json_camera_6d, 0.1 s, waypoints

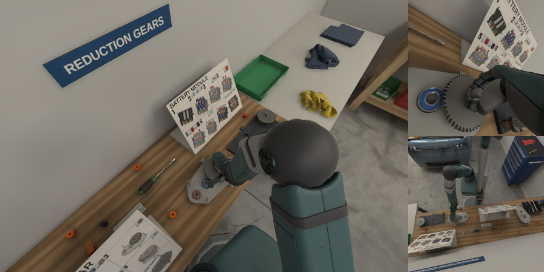R 62 143 835, 1 52 86, -27 -82 50, 28, tips 15 24 124, 24 67 126, 6 68 126. Base. Head 53 58. Camera 842, 0 -53 -85
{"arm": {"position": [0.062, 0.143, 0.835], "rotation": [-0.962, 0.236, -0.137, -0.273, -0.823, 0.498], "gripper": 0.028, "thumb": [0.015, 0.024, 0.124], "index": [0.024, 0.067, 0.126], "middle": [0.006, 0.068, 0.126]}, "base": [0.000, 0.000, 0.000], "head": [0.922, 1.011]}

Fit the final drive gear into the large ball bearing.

{"arm": {"position": [0.062, 0.143, 0.834], "rotation": [-0.961, 0.237, -0.140, -0.276, -0.819, 0.503], "gripper": 0.040, "thumb": [0.015, 0.016, 0.124], "index": [0.024, 0.075, 0.126], "middle": [0.006, 0.076, 0.126]}, "base": [0.001, 0.000, 0.000], "head": [0.912, 1.011]}
